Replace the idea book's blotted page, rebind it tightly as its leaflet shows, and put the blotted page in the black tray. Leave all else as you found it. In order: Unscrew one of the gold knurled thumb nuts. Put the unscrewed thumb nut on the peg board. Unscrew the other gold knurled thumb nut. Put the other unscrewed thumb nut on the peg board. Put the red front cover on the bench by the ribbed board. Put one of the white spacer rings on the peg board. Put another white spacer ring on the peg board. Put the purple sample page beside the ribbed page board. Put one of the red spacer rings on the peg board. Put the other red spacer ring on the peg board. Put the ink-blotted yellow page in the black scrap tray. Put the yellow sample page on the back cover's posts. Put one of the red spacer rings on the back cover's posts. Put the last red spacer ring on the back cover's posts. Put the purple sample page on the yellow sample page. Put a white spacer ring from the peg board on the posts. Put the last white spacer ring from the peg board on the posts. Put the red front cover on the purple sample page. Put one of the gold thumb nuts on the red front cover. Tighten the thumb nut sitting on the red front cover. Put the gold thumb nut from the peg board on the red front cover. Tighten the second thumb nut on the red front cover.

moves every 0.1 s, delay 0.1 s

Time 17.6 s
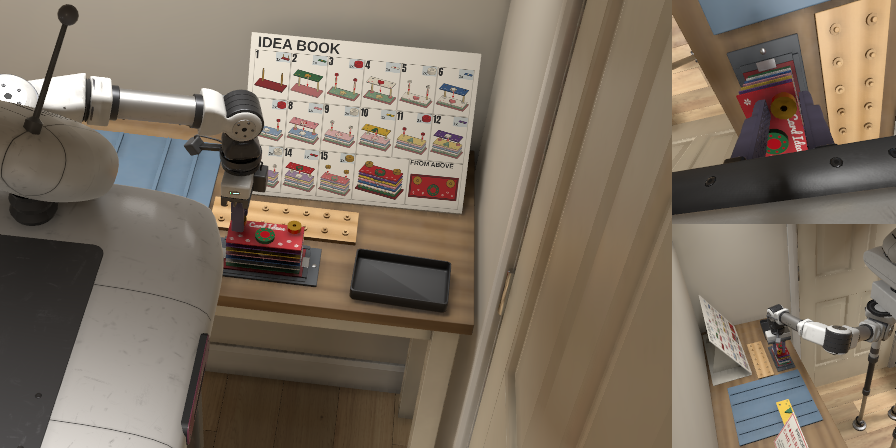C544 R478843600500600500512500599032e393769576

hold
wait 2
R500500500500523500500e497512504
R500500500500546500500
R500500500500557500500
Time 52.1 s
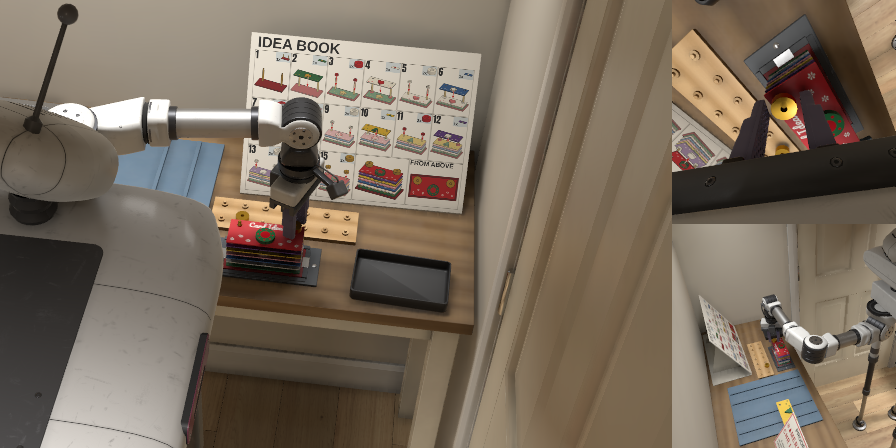C544 R502843598500600500446500416032e413790588

R500500500500558500500
R500500500500558500500
R500501500500558500500
R500500500500558500500
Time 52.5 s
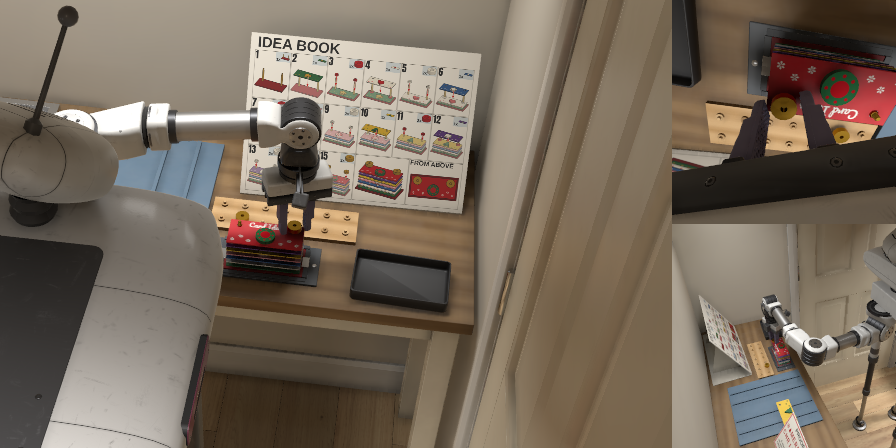C544 R502843598500600500402500482032e413794589

R500500500500558500500
R500500500500559500500
R500500500500559500500
R500500500500558500500
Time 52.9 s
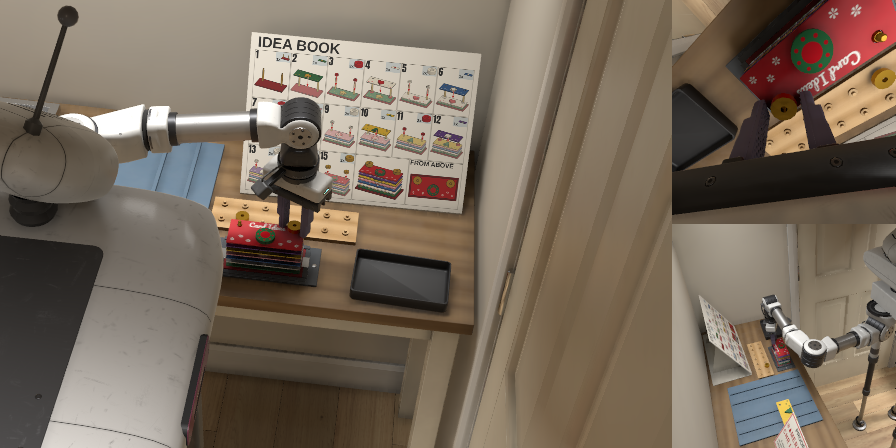C544 R502844598500600500420500560032e413796589

R500500499500554500500
R500500500500535500500
R500500500500515500500
hold
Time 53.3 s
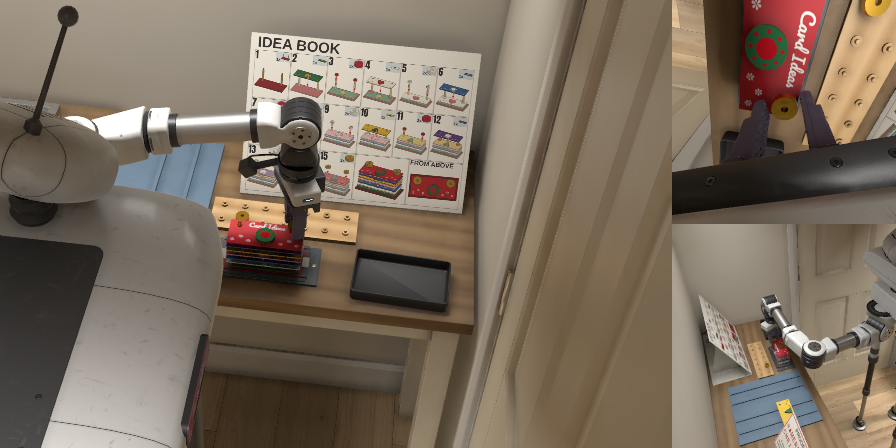C544 R502843598500600500470501595032e414797589

R500500500500500500477
hold
hold
hold
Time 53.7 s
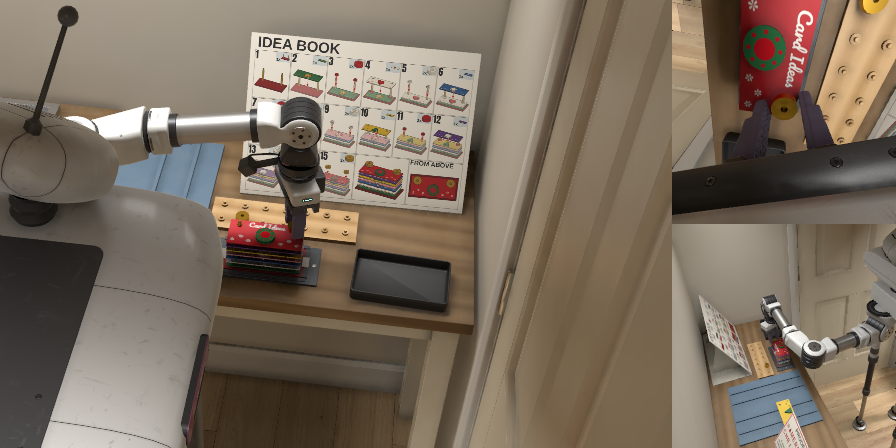C544 R502843598500600500471501596024e414797589

hold
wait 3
R500500500500477500500e499500500
R500500500500454500500
R500500500500442500500
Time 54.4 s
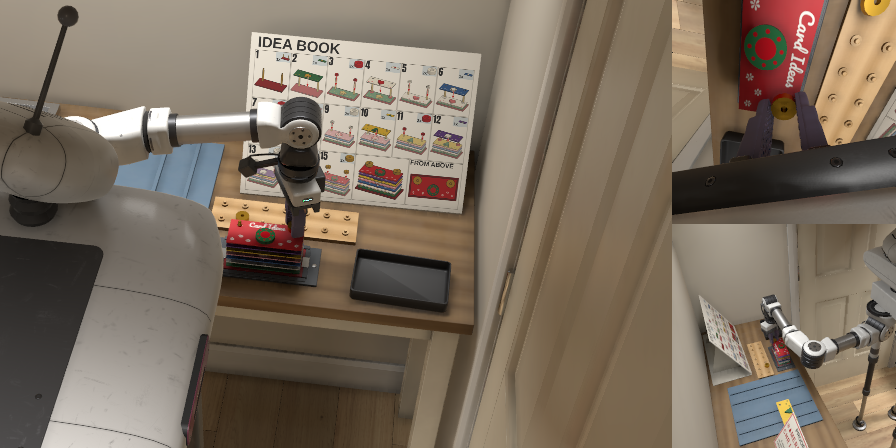C544 R502843598500600500461501592023e414797589

R500500500500442500500e501498500
R500500500500442500500
R500500500500442500500
R500500500500442501500
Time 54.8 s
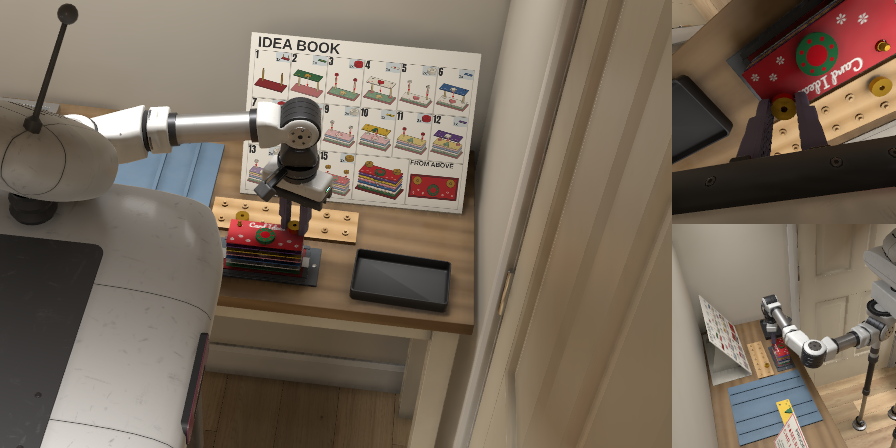C544 R502843598501600500406501535023e413796589

R500500500500442501500
R500500500500441500500
R500500500500441500500
R500500500500442500500
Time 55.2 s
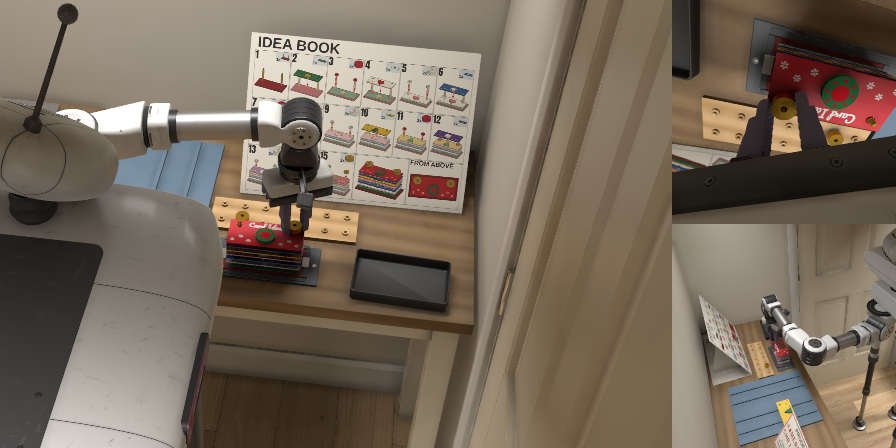C544 R502843598500600500411500455023e413793589

R500500500500442500500
R500500500500442500500
R500500500500441500500e500495499
R500500500500441500500
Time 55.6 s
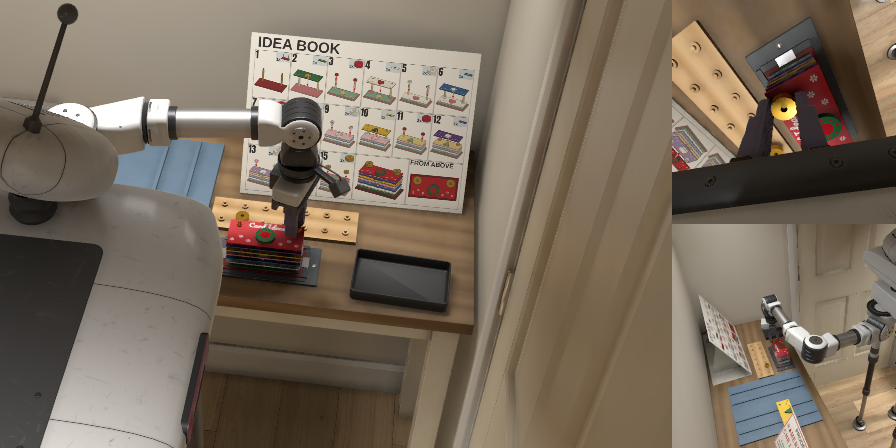C544 R502843598500600500472500404023e413790588

R500500500500442500500
R500500500500442500500
R500500500500442500500
R500500500500442500500
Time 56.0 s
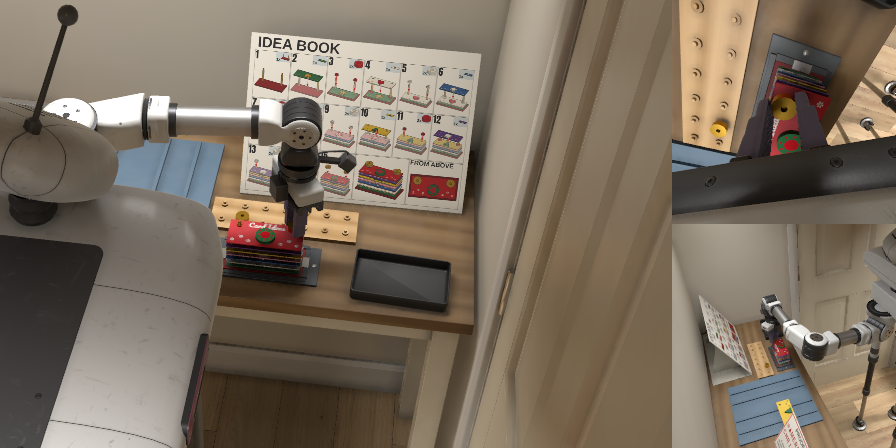C544 R502843598500600500552500414023e413787588

R500500500500442500500
R500500500500441500500e500491498
R500500500500441500500
R500500500500442500500
